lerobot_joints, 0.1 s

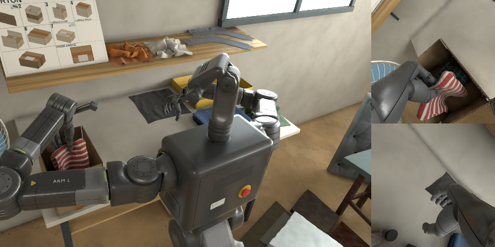R joints 73 49 -75 103 55 -64 41, 537 -187 933, 0 0 -100, 96 28 0, 57, tips 15 11 124, 21 83 125, 4 83 125, -13 84 121, -28 86 110. L joints 100 77 -86 122 80 -81 45, 396 323 1038, -21 0 -98, -98 1 21, 1, tips 14 -36 125, 22 -52 126, 4 -52 126, -13 -47 122, -28 -49 109. Torso joints 306. Base. Camera -489 484 1805, 64 -48 -60, -53 -84 10
{"right_j1.pos": 72.9, "right_j2.pos": 48.8, "right_j3.pos": -75.2, "right_j4.pos": 102.8, "right_j5.pos": 54.7, "right_j6.pos": -63.6, "right_j7.pos": 40.7, "right_grip.pos": 59, "right_thumb_x.pos": 15.1, "right_thumb_y.pos": 10.8, "right_thumb_z.pos": 124.0, "right_index_x.pos": 21.4, "right_index_y.pos": 82.9, "right_index_z.pos": 125.5, "right_middle_x.pos": 3.6, "right_middle_y.pos": 82.8, "right_middle_z.pos": 125.3, "right_ring_x.pos": -12.9, "right_ring_y.pos": 83.9, "right_ring_z.pos": 121.1, "right_little_x.pos": -27.6, "right_little_y.pos": 86.2, "right_little_z.pos": 109.6, "left_j1.pos": 99.7, "left_j2.pos": 76.9, "left_j3.pos": -85.8, "left_j4.pos": 122.1, "left_j5.pos": 80.1, "left_j6.pos": -81.4, "left_j7.pos": 45.2, "left_grip.pos": 1, "left_thumb_x.pos": 13.9, "left_thumb_y.pos": -36.3, "left_thumb_z.pos": 125.2, "left_index_x.pos": 21.9, "left_index_y.pos": -51.8, "left_index_z.pos": 126.1, "left_middle_x.pos": 4.4, "left_middle_y.pos": -52.0, "left_middle_z.pos": 125.8, "left_ring_x.pos": -13.1, "left_ring_y.pos": -47.4, "left_ring_z.pos": 122.1, "left_little_x.pos": -27.7, "left_little_y.pos": -48.8, "left_little_z.pos": 109.3, "t1.pos": 306.1, "forward.pos": 0.0, "left.pos": 0.0, "turn_left.pos": 0.0}

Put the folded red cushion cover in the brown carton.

{"right_j1.pos": 72.9, "right_j2.pos": 48.8, "right_j3.pos": -75.2, "right_j4.pos": 102.7, "right_j5.pos": 54.7, "right_j6.pos": -63.6, "right_j7.pos": 40.7, "right_grip.pos": 59, "right_thumb_x.pos": 15.2, "right_thumb_y.pos": 11.3, "right_thumb_z.pos": 124.0, "right_index_x.pos": 21.4, "right_index_y.pos": 82.2, "right_index_z.pos": 125.5, "right_middle_x.pos": 3.7, "right_middle_y.pos": 83.0, "right_middle_z.pos": 125.3, "right_ring_x.pos": -12.9, "right_ring_y.pos": 84.1, "right_ring_z.pos": 121.1, "right_little_x.pos": -27.5, "right_little_y.pos": 86.2, "right_little_z.pos": 109.6, "left_j1.pos": 97.1, "left_j2.pos": 76.9, "left_j3.pos": -87.0, "left_j4.pos": 122.0, "left_j5.pos": 79.6, "left_j6.pos": -80.5, "left_j7.pos": 45.6, "left_grip.pos": 0, "left_thumb_x.pos": 17.7, "left_thumb_y.pos": -61.1, "left_thumb_z.pos": 115.6, "left_index_x.pos": 19.3, "left_index_y.pos": -38.3, "left_index_z.pos": 120.5, "left_middle_x.pos": 4.7, "left_middle_y.pos": -46.1, "left_middle_z.pos": 122.9, "left_ring_x.pos": -12.9, "left_ring_y.pos": -47.0, "left_ring_z.pos": 121.8, "left_little_x.pos": -27.4, "left_little_y.pos": -49.4, "left_little_z.pos": 109.3, "t1.pos": 306.1, "forward.pos": -0.1, "left.pos": 0.0, "turn_left.pos": 0.0}
